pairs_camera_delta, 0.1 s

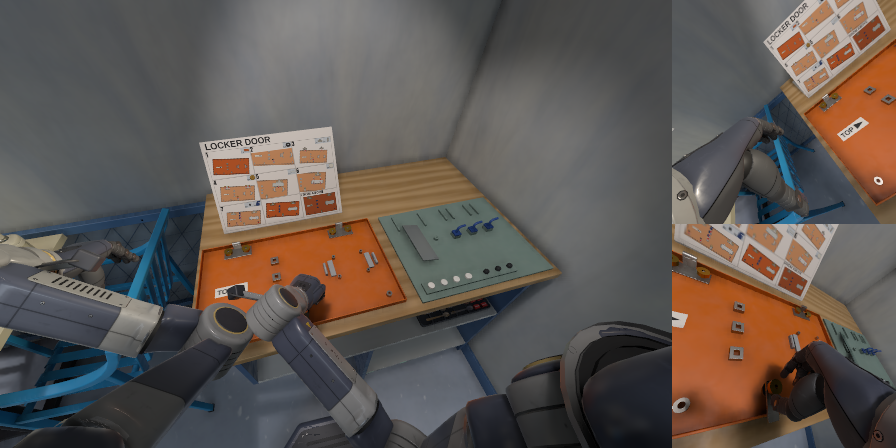R -83 203 645, 0 69 73, 29 -70 66, 15, tips 15 25 124, 15 68 125, 7 42 71, -10 41 64, -22 40 57. L -424 114 502, 0 69 73, 19 71 -67, 96, tips 15 12 123, 21 -106 124, 4 -106 125, -13 -107 122, -28 -104 102. Base. Camera 667, 0 -68 -73

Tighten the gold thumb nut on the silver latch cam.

R: position x=+0 y=-3 z=-2 rotation rx=+0.0 ry=+0.1 rz=-0.1 grip=-1 thumb thumb_x=+0 thumb_y=+0 thumb_z=+0 index index_x=+0 index_y=+0 index_z=+0 middle middle_x=+0 middle_y=+0 middle_z=+1 ring ring_x=+0 ring_y=+0 ring_z=+1 little little_x=+0 little_y=+0 little_z=+1 | L: position x=+0 y=+0 z=+0 | base forward=+0 left=+0 turn_left=+0.0
